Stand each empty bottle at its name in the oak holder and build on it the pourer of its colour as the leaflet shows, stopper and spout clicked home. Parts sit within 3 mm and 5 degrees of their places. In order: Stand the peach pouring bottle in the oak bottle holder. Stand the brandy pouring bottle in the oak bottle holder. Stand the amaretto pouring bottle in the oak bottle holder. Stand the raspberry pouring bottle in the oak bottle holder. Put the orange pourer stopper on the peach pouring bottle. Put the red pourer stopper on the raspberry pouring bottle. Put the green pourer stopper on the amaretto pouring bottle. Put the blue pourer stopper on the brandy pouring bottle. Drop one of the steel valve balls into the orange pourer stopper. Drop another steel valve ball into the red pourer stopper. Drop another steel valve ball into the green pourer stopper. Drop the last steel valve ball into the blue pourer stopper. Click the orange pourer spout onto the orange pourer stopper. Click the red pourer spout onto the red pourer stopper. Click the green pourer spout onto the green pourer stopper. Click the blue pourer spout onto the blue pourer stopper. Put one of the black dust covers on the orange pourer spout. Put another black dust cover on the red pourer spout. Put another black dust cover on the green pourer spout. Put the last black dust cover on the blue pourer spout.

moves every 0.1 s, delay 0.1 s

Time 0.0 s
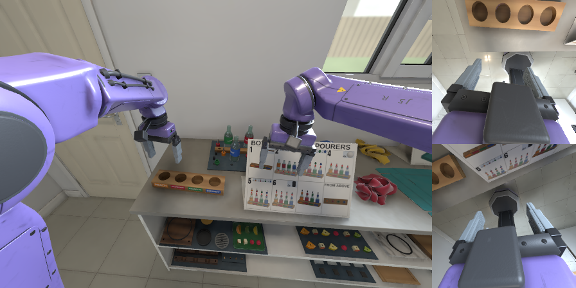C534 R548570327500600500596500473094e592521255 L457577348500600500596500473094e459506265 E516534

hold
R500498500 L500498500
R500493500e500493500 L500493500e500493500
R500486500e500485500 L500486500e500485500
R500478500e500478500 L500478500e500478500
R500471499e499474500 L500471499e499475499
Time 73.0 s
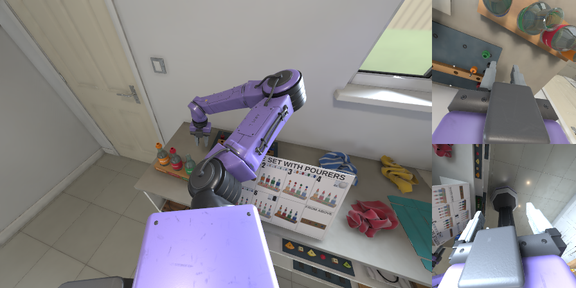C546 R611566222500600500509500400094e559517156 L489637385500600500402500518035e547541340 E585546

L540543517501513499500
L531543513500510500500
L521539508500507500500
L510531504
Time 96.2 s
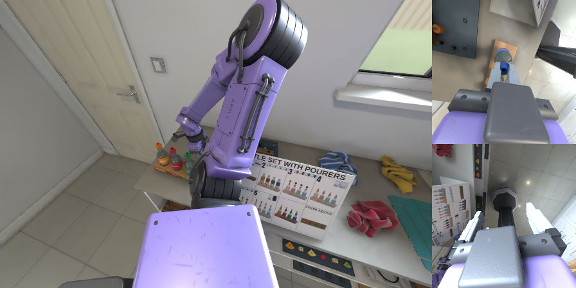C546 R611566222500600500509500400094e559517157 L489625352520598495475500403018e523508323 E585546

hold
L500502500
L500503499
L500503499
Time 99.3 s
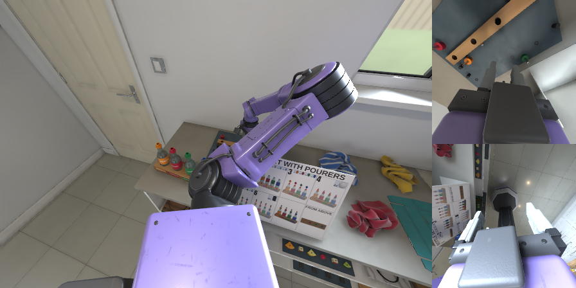C546 R611566222500600500509500400094e559517156 L549637391506600503553500415035e557535322 E585546

L551528532499480502500
L550529532499480502500e509548522
L550531532499480501500e505552524
L548532531499481501500
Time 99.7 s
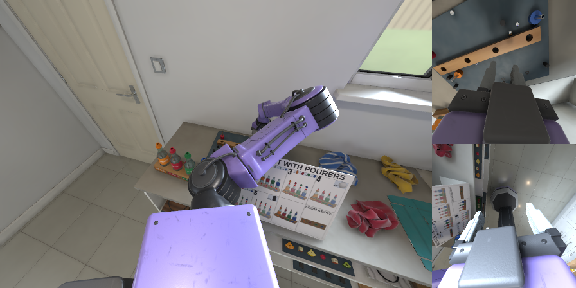C546 R611566222500600500509500400094e559517156 L569648403501600502574500432035e560551330 E585546

L542531526499484501500
L533529521499487500500
L520524514500492499500
L509520508
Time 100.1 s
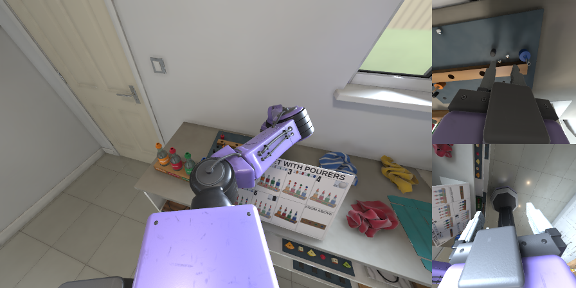C546 R611566222500600500509500400094e559517156 L580658410499600500583501445035e557568339 E585546

L502513503
hold
L500502501
hold
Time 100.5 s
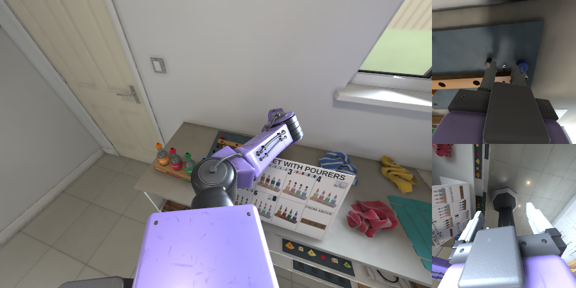C546 R611566222500600500509500400094e559517156 L582662411500600500584500446035e556571340 E585546

hold
hold
hold
L500501498500500500486
L500503496
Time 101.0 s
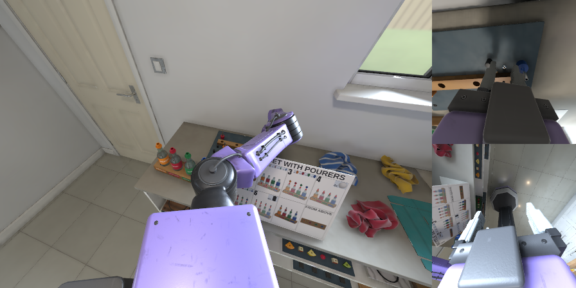C546 R611566222500600500509500400094e559517156 L582662411500600500584500446020e556571340 E585546

L500508496
L500513498
L500514499
L500513500
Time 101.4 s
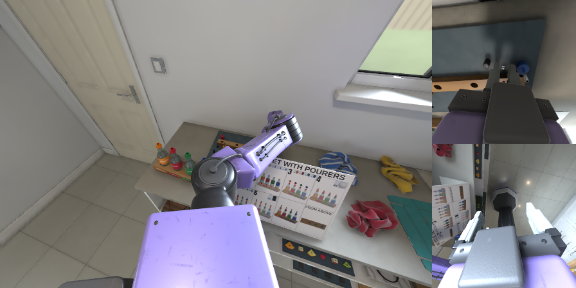C546 R611566222500600500509500400094e559517156 L582666410500600500584500446021e556573340 E585546

L500509500
hold
L500502500
hold
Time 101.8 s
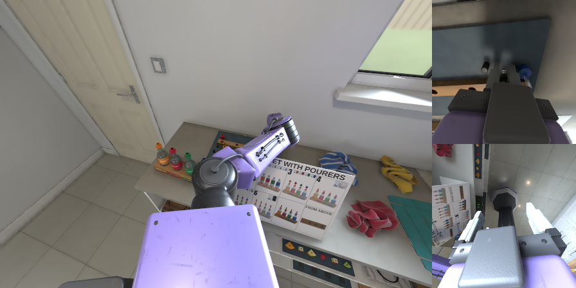C546 R611566222500600500509500400094e559517156 L582669411500600500584500446021e556575341 E585546

hold
hold
L500500500500500500479
hold
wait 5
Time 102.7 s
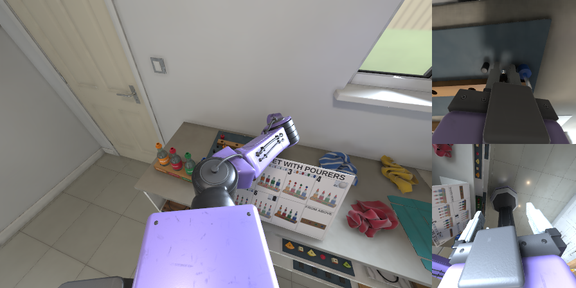C546 R611566222500600500509500400094e559517156 L582669411500600500584500446010e555575341 E585546

hold
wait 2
L500488500
L498477499
L489465497e509469489
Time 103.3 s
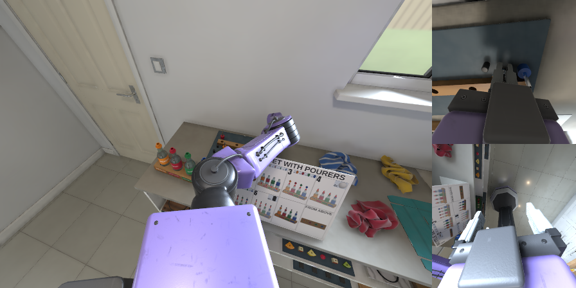C546 R611566222500600500509500400094e559517156 L582665410500600500584500446009e556572340 E585546

L477461494
L462463491500499501500
L450468489
L442473487499499501500e498460489
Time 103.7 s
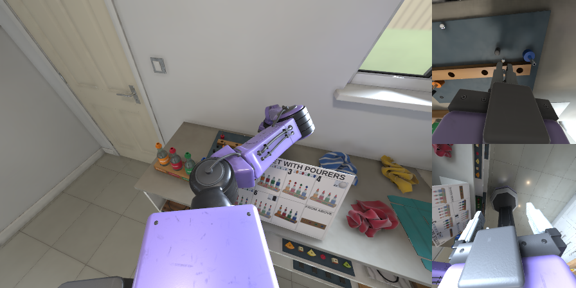C546 R611566222500600500509500400094e559517156 L568651408500600501585500447009e558557335 E585546

L439476486e496465491
L438479486e494469493
L438480486e491471496
L438481486499499501500e489474498
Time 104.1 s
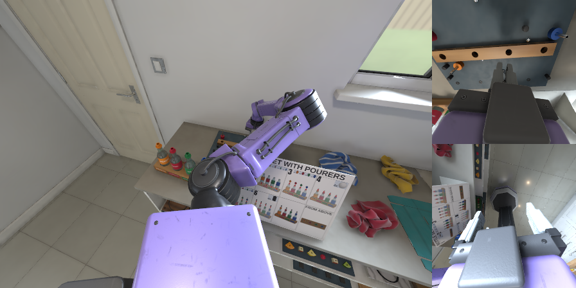C546 R611566222500600500509500400094e559517156 L547644403501600500585500447009e556546332 E585546

L438481486e488476499
L438481486e487479501
L438482486e486480502
L438483486500499500500e485483504
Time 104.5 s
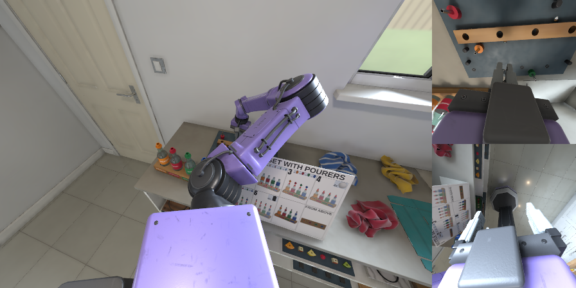C546 R611566222500600500509500400094e559517156 L526637398500600500585500448009e552537332 E585546

L438483485e484485506
L437483485e483487507
L437483485e482489509
L438484486
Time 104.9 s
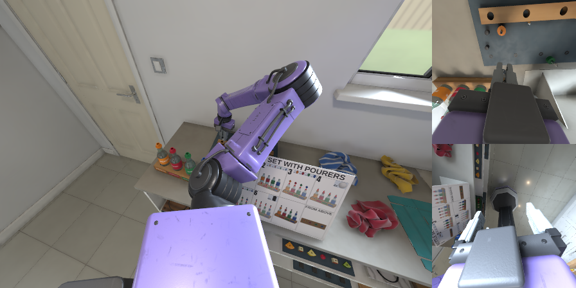C546 R611566222500600500509500400094e559517156 L507632394501600500586499448009e546532335 E585546

L438484486500499501500
L438484486
L438484486e478496515
L438484486e477499517
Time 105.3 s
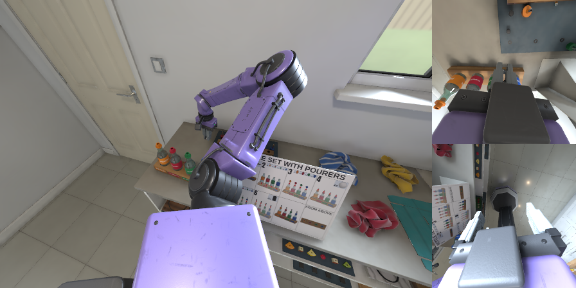C546 R611566222500600500509500400094e559517156 L485626389501600500586500449009e538529339 E585546

L438485486e475501518
L438485486499499501500e472502519
L438486486e470503519
L438486486500499500500e467505519
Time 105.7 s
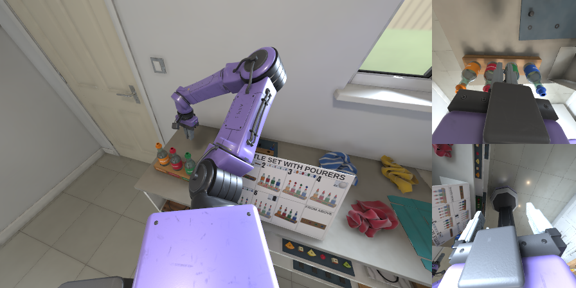C546 R611566222500600500509500400094e559517156 L460620384500600500586500450009e528529346 E585546

L438486486
L437487486
L438490486500499501500e463512518
L446496488e469521520
